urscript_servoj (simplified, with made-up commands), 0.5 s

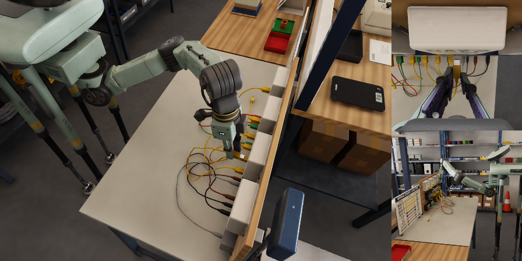R joints -25 117 75 69 -102 -105 -49, 806 -134 1092, 21 0 -98, 0 -100 0, 16. Torso joints 591. Base. Camera 856 -513 1664, -23 56 -79, 92 38 0
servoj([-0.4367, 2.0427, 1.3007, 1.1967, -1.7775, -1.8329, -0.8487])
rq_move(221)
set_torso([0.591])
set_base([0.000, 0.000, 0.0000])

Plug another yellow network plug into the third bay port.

servoj([-0.4002, 2.0368, 1.3185, 1.1293, -1.7489, -1.8277, -0.8083])
rq_move(255)
